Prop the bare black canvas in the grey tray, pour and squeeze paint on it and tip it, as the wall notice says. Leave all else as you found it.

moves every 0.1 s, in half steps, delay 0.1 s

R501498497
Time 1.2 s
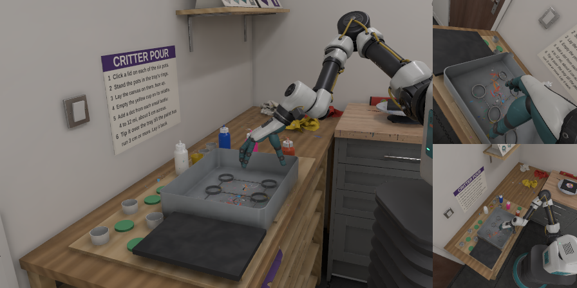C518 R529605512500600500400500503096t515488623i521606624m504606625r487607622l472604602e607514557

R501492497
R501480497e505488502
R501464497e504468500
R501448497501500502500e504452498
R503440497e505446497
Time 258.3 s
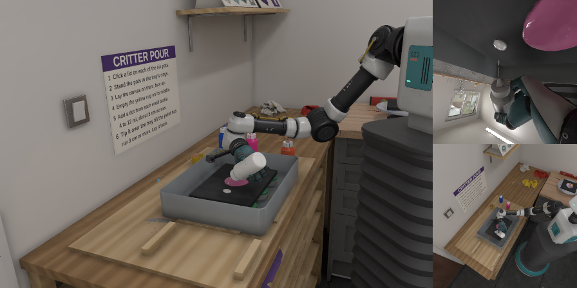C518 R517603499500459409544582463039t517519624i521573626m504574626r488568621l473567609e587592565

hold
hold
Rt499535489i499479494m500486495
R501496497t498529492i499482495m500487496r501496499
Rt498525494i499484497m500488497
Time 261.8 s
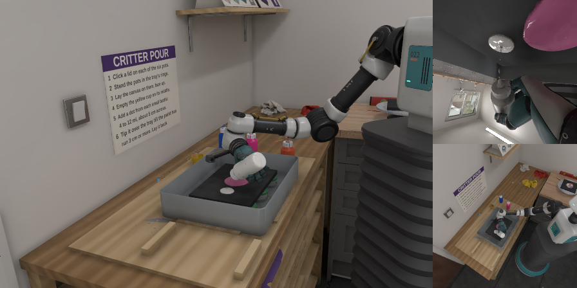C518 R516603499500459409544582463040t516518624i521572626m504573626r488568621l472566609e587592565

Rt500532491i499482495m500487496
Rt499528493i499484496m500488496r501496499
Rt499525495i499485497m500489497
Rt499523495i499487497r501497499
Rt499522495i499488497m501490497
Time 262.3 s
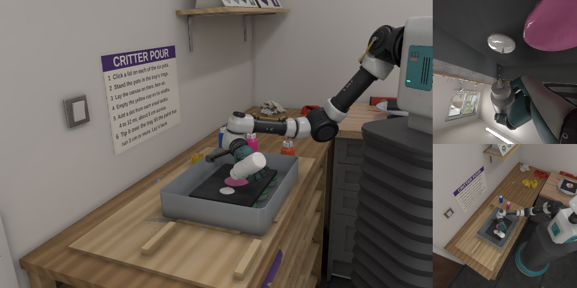C518 R516603499500459409544582463040t516517624i521572626m504573626r488567621l472566609e587592565

Rt499521496r500498499
Rt498520496m501491497
Rt498519497i500489498
Ri500490498r500499500
hold
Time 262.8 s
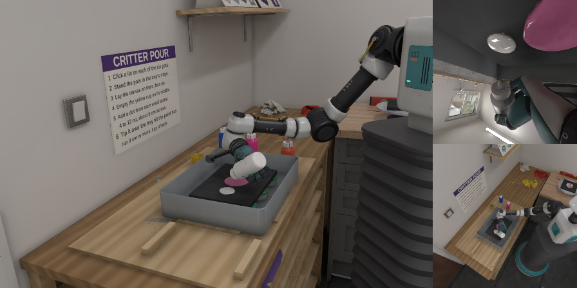C518 R516603499500459409544582463041t515516625i521571626m504573626r488568621l472566609e587592565

Rt500519497
hold
hold
hold
hold
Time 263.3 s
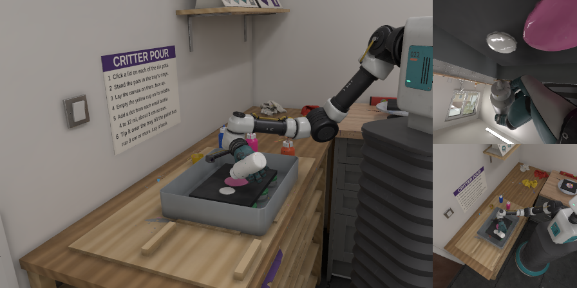C518 R516603499500459409544582463041t514516625i521571626m504573626r488568621l472566609e587592565

R502494499509500511500
R502492499522500523500
R500490500533500538500
R502490499539500546500
R502488499541500552500t501518497
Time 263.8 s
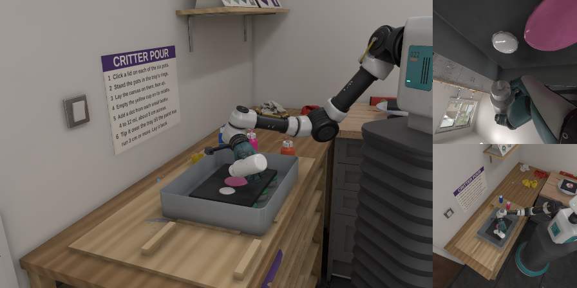C518 R516603499504471404532591474041t514516625i521572626m504573626r488568621l472566609e588593566

R502488499540500550500
R502488499542500549500
R503488497542500549500
R505490496541500552500
R502490499541500552500
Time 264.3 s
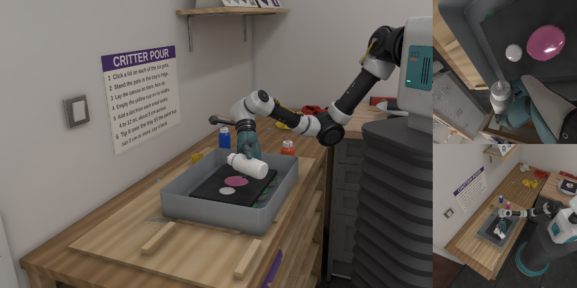C518 R516602500509511401489599510041t515516625i521572626m504573626r488568621l472566609e592596562

R491488515542500549500
R477486537539500546500
R457486568532500536500
R440488594524500529500t502519497m500492498
R428486608520500524500
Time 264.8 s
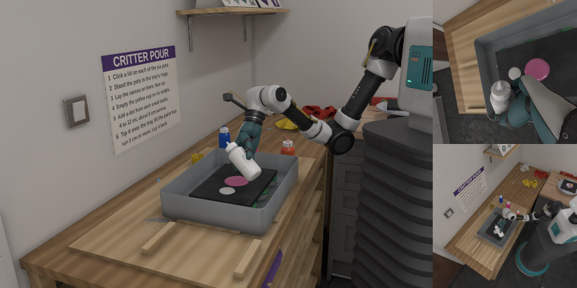C518 R512601507498544410452578540041t515516625i521571626m504573626r488568621l472566609e595600554

R428486608519500522500
R430484607521502526500
R433486603522502529500
R435490603526500532500
R434492605528500533500
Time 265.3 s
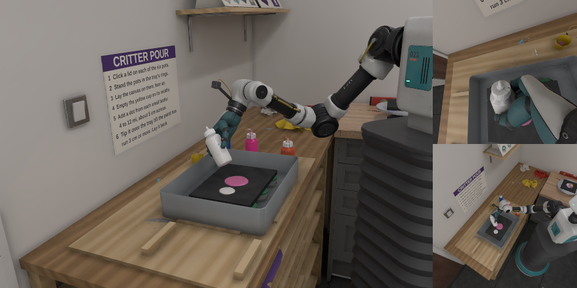C518 R491599537485559421435555553041t515516625i521572626m504573626r488568621l472566609e589588577

R434494605529502535500
R431496604530502537500
R433506603529502535500
R434520601527502534500
R441548593521500528500
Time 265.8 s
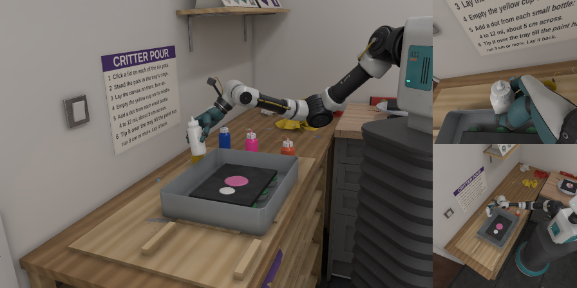C518 R472600565466570437424519562041t515516625i521572626m504573626r488568621l472566609e587583582

R448570583518500520500
R458584568511502515500
R468586550507502510500
R482576528504502505500
R492562512
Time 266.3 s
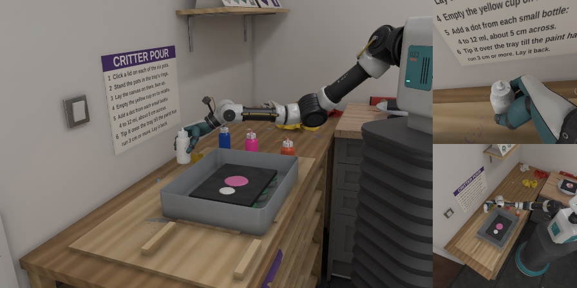C518 R461617583456571444422502563041t515516625i521572626m504573626r488568621l472566609e581582578

R500542500501502502500
R503526497t501514498i499493499m500494498
Rt500505500i500498500m500498500r500499500
R504500498t500499500i500501500m500501500r500501500l500501500
Rt500497500i500503500m500503500r500504500l500504500
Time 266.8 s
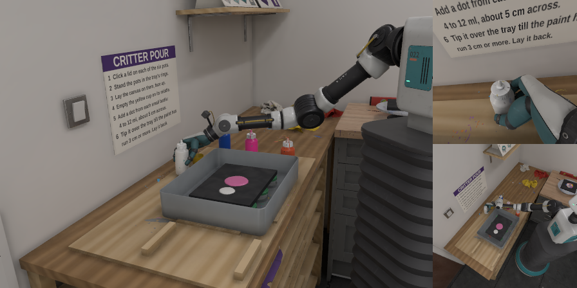C518 R459628584455571446423500564042t516515625i521572626m504574626r488568621l472566609e578582573

Rt500496500i500505500m500505500r500506500l500506500
Rt500486499i500519499m500517499r500516501l499522500
Rt500484499m500516499r500521500l499524499
R503496497t500491499r500517500l500519498
Rt500498500i500504500r500510499
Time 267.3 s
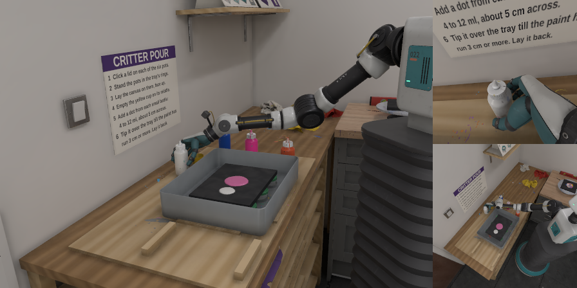C518 R459628585455571446423500564070t515503624i521588625m504588626r487583622l471587610e577582573

Rt500502500l501502499
hold
Rt500501500
hold
hold
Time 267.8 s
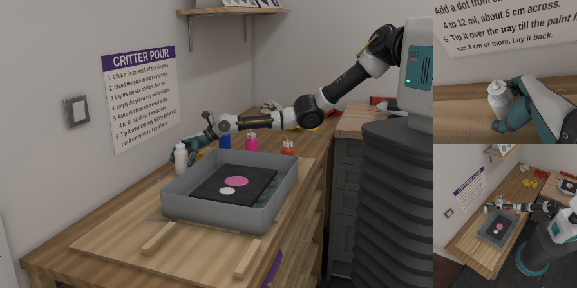C518 R459628584455571446423500564076t515501624i521592625m504592625r487593621l472594608e577582573

R513478509
R523460522
R530444532
R532440532
R529442529
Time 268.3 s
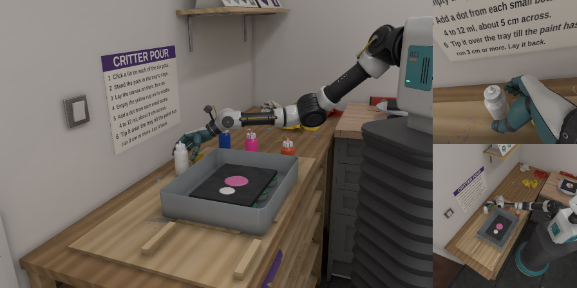C518 R462622588455571446423500564076t515501624i521592625m504592625r487593621l472594607e582582579

R525450526t500502500r500498500l500499501
R517458536501506497500t500507500i500497500m500498500
R510464555502516495500t500502500i500499500m500499500
R505460579503524492500i500499500m500498500
R507454598504532489500
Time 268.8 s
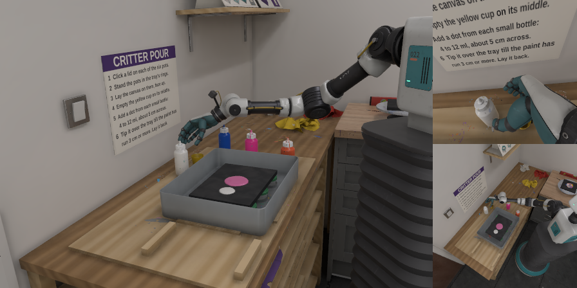C518 R467610600453572450428501569070t515505624i521591625m504591625r487591621l473591609e588576591

R515452605505538487500
R528456604506546484500
R544462590508552483500
R556472573507556481500
R567484555509558481500
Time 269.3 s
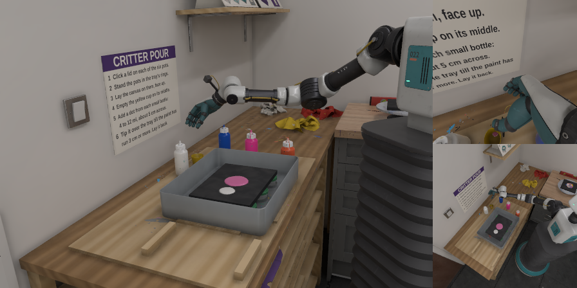C518 R471601624448580469455505589071t515504624i521591625m504590625r487591621l473591609e587570596

R576496540509558481500
R588512524507556481500
R600526511507552481500
R604540496505540487500
R598550484504526489500
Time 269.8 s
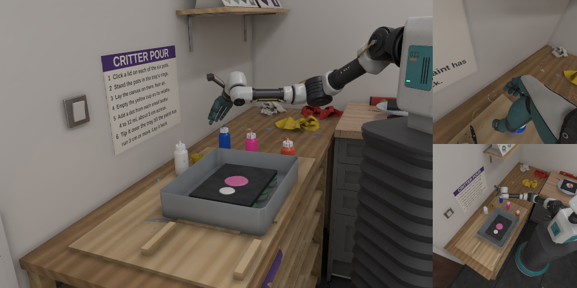C518 R491602636453589499503502600071t515504624i521591625m504590625r487591621l473591609e594569601

R579544479501514493500
R553534480500508496500
R528518485
hold
hold
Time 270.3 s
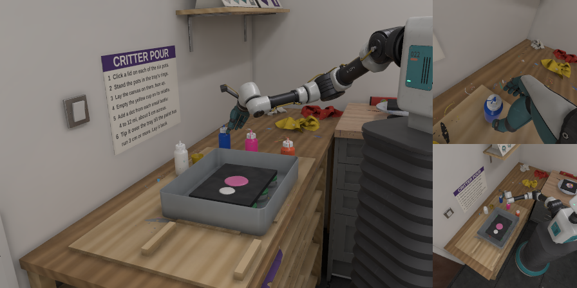C518 R508612633458590508517500599071t515504624i521591625m504590625r487591621l473591609e605566608

hold
hold
hold
hold
R501498497
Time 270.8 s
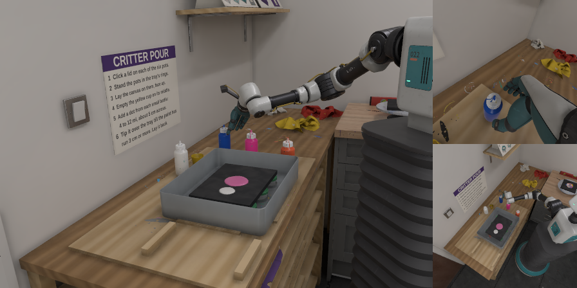C518 R508612633458591507517500599071t515504624i521591625m504590625r487591621l473591609e605566608

hold
hold
hold
R491520500
R481546502
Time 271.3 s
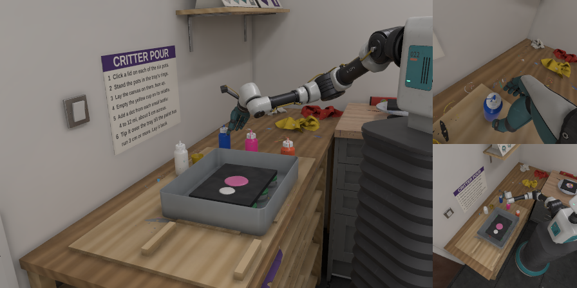C518 R508612633458591507517500599071t515504624i521591625m504590625r487591621l473591609e605566608

R476562500
R474558501
R480544500
R487530500t500507500i500494500m500494500r500494500l500495501
Rt500513500i500488500m500488500r500488500l500488501
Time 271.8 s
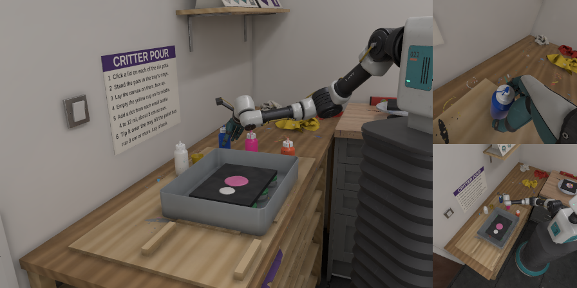C518 R502626633459591507516500599071t515504624i521591625m504590625r487591621l473591609e599580595

R499502498t500513500i500488500m500488500r500488500l500489500
Rt500512500i500488500m500488500r500488500
Rt500510500i500488500m500488500r500488500l500494499
Rt500499500i500500499m500501500r500495500l500497500
Rt500505499i500500499m500501499r500499500
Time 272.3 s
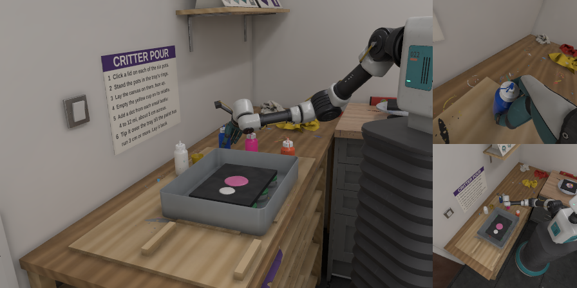C518 R501628634458591507516500599044t515517625i521576626m504576626r487574621l473578609e598582592

Rt500512498i500498499m500500499
R503492497t500515497i500494499m500497499
R502472495t501515498i500491499m500493499r500499500l500499500
R499450487498500501500i499490499r500497500l500497500
R491434462493496499500m501492499
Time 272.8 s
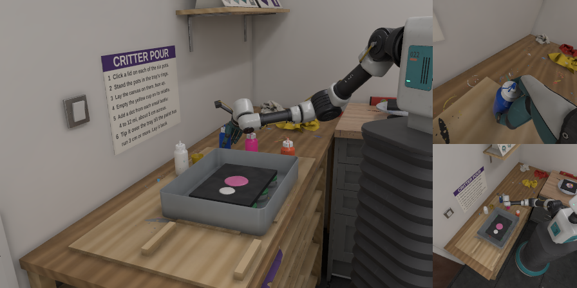C518 R501625633458591507517500599042t515519624i521576625m504577625r487573622l473575609e598580594

R484430432486494498500
R475426406482490499500l500499500
R471424393479490498500
R470424386479488497500
R471426388477488497500
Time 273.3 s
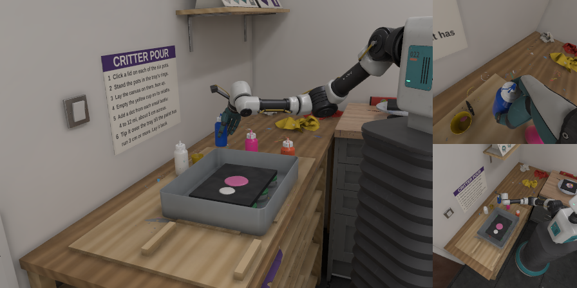C518 R497610616459591494511511599042t515519624i521575625m504576626r487570621l473572609e594578593

R472428387473486499500
R479434387468484497500
R490448386458478495500
R500464385447474496500
R521484392443472495500
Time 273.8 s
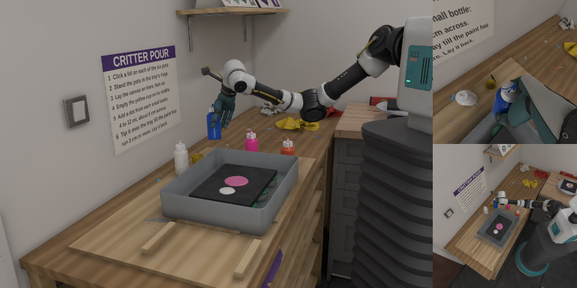C518 R491594586464587466499536593042t515519624i521575625m504576626r487570621l473572609e582579583

R539500394443472495500
R560514396454476495500
R573520396463482497500
R585524393472488497500
R590526393479490497500
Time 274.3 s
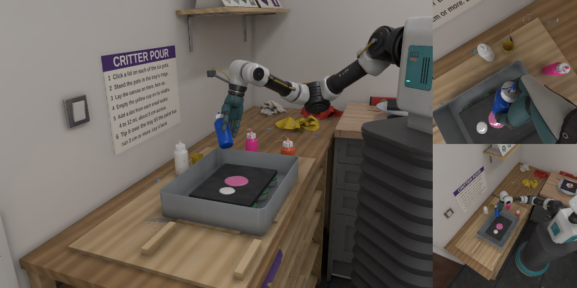C518 R502594558479565427484571569042t515519624i521575625m504576626r487570621l473572609e591574596

R590528395483492497500
R587528401481492498500
R569526420468492493500
R547522445451494485500
R524516476442498478500
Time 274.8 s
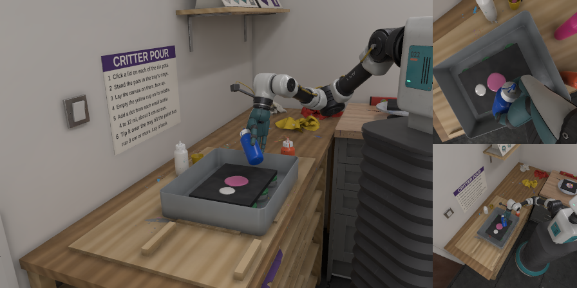C518 R523601533486550415481583552042t515519624i521575625m504576626r487570621l473572609e604578599

R507510497438500476500
R497506503436502476500
R495506503436502476500
R496506502436502476500
R499504498435500477500
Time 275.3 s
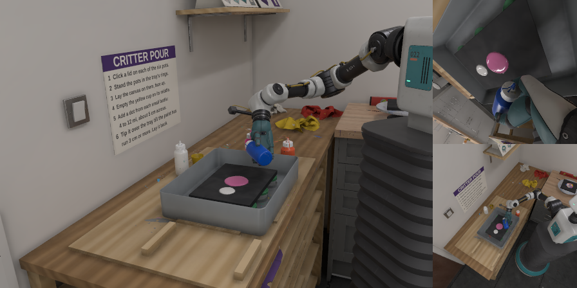C518 R526603530492502400500600502042t515519624i521576625m504577626r487570621l473572609e606564609

R501504497437500478500
R502504495440500479500
R502502495452500482500
R502500495466500489500
R501498497484500494500
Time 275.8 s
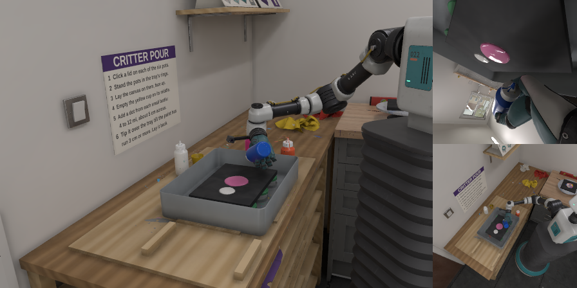C518 R526603530487454412518586452042t516519624i521576625m504576626r487570621l473572609e605578600

R501498497
hold
hold
Rt502525493i500486497m500490497
Rt503538487i500478495m500486496
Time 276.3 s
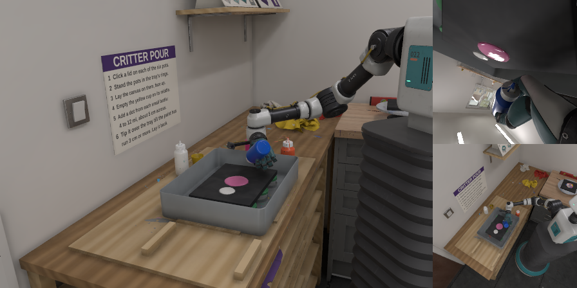C518 R526603530486448416520582446042t516519624i521576625m504576626r487570621l473572609e605580597

Rt504540485i499477494m500486495
Rt503540485i499475494m500483495r500498500l500498500
Ri499475493
Rt503538485m501483495
hold
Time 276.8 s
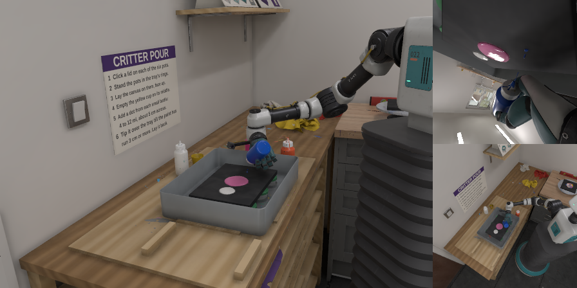C518 R526603530486448416520582446039t516522624i521576626m503577625r487569622l473571609e605580597

Ri499474493r501494499
hold
hold
Rr500497499
hold
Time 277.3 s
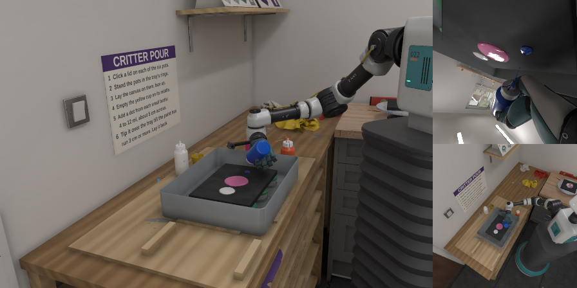C518 R526603530486448416520582446039t517522624i522575625m504576625r488567622l473570609e605580598

hold
hold
hold
hold
hold
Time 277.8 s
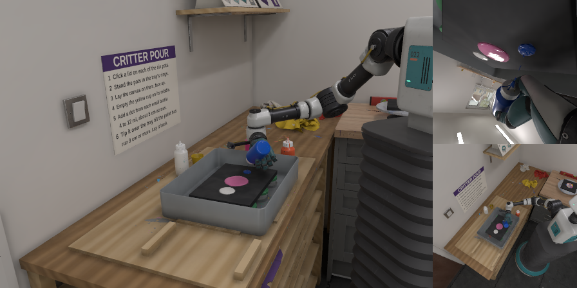C518 R526603530486448416520582446039t517522624i522575625m504576625r487567621l473570609e605580598

Rt501539485
hold
hold
hold
hold
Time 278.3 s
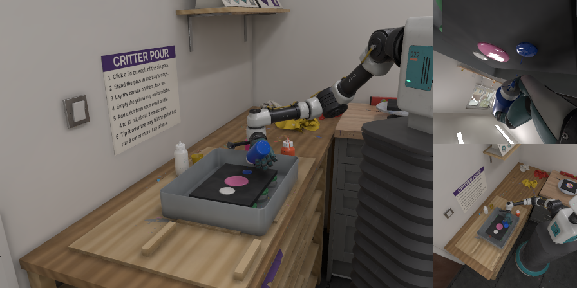C518 R526603530486448416520582446039t516522624i522575625m504576625r487568621l473570609e605580598

hold
hold
hold
hold
hold
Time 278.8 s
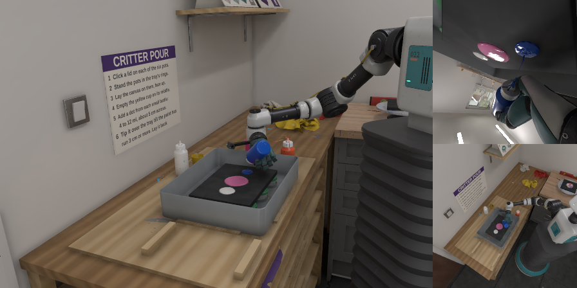C518 R526603530486448416520582446039t516522624i522575625m504576625r487568621l473570609e605580598

hold
hold
hold
Rt501536487i499477494m501485496r501496499
Rt499529491i499481496m501487497r500497499
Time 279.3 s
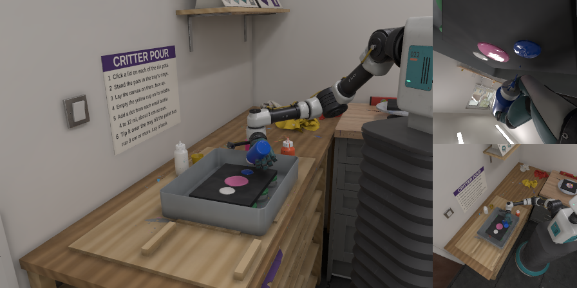C518 R526603530486448416520582446039t516522624i522575625m504576625r487568621l473570609e605580598

Rt499525493i499483497m501488497
Rt498522494i499485497r500498500
Rt499520495i499486497
Rt499519496m500489497
Rt500518496i499488498r501499499
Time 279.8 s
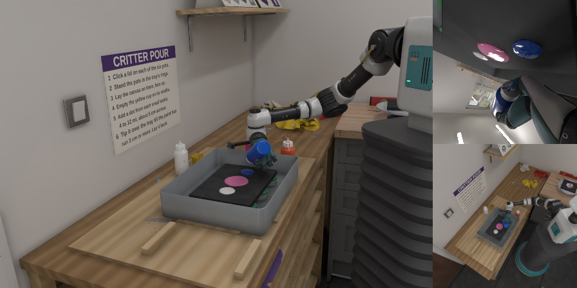C518 R526603530486448416520582446040t514520624i522575626m504576626r487568622l473570609e605580598

Rt500518496i499489498m500490497
hold
Rt501517496
Rt501517497m501491498
Ri499490499r500500501
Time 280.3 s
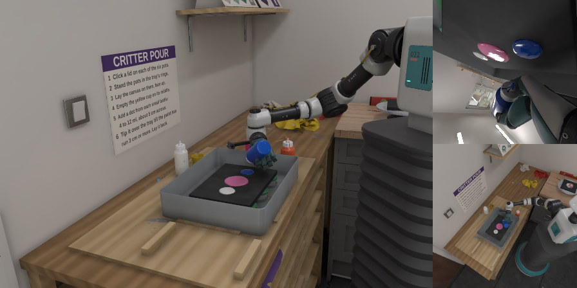C518 R526603530486448416520582446041t514519624i521575625m504576625r488568621l473570609e605580598

hold
Rt501517497
Ri499490498r500498499
R501496497503500501500
R499494498513500505500
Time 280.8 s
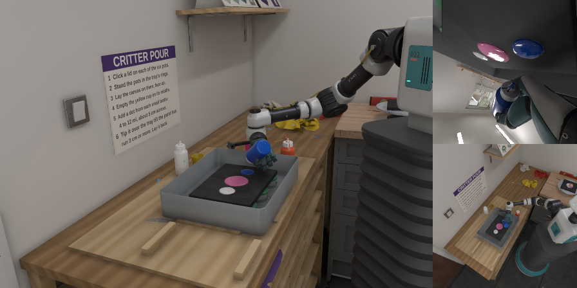C518 R526603530486448416520582446041t515519624i521575626m504576626r488568622l473570609e605580598

R500492500529500511500
R501490502545500517500t500516497r499500500
R501488502556500521500
R500488500561500523500
R501488497564500524500
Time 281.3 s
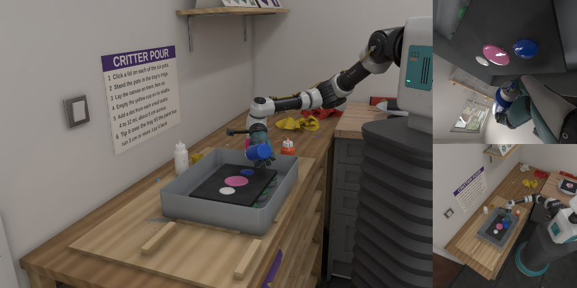C518 R526603530491477403509597476041t515519624i521575626m504576626r487568621l473570609e605568607

R501488497564500524500t501516497r501498500
R502486495563500522500
R502486495561500523500
R500486496561500523500
R495480509560502521500
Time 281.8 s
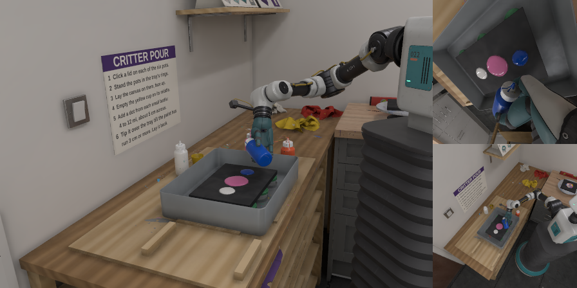C518 R526602530492524403491596525041t515519624i521575626m504576626r488567622l473570609e605565609

R491472528557506518500
R484474567552514512500
R478484600547520507500
R473490623546522503500
R473494624545522502500
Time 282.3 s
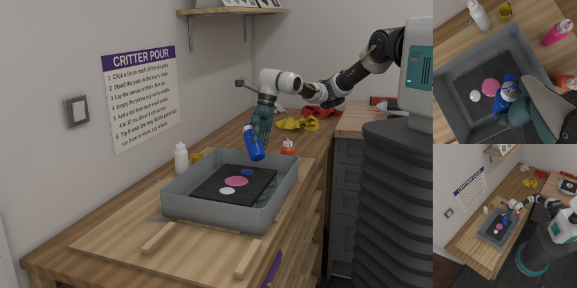C518 R522599546477567429484570570041t515519624i521575626m504576626r488567622l473570609e603566608

R473492623546522503500
R472494621546522503500
R471494619544522504500
R473498618544522504500
R474508620541520503500
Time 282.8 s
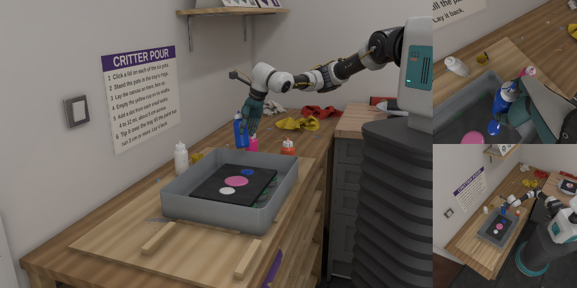C518 R514599579464586464498538593041t515519624i521575626m504576626r488567622l473570609e603562610

R473520618537518503500
R473534618532516503500
R475546613526514504500
R477558612521512502500r499500500
R477564608518510501500
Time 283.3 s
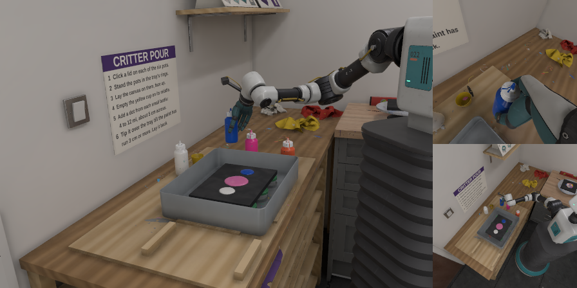C518 R507605608459591492510513599041t515519624i521575626m504576626r488567622l473570609e603570605

R478564600516508501500
R481562588514506502500
R487556559
R494552529504502500500
R499540507
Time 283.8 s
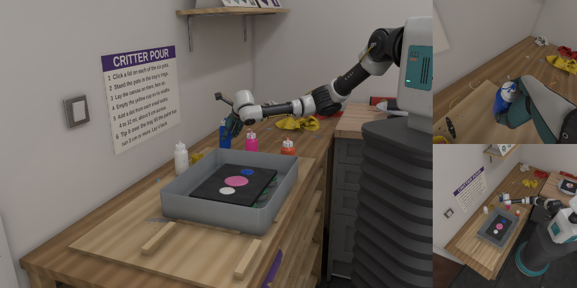C518 R502621632458591506516501599041t515519624i521575626m504576626r487567622l473570609e599578597

R501530497t501513498i500493499m500494498r501500500
Rt500504500i500498500m500498500
R503504497t500499500i500501500m500501500r500501500l500501500
Rt500497500i500503500m500503500r499503500l500504500
Rt500496500i500505500m500505500r499506500l500506500
